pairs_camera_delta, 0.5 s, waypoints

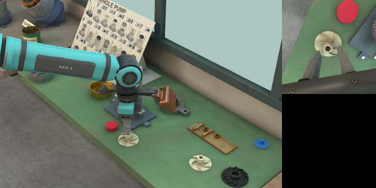R -44 112 1460, 0 82 57, 10 -57 82, 34. Camera 1779, 0 -82 -57

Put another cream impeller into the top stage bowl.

position x=+0 y=+27 z=+17
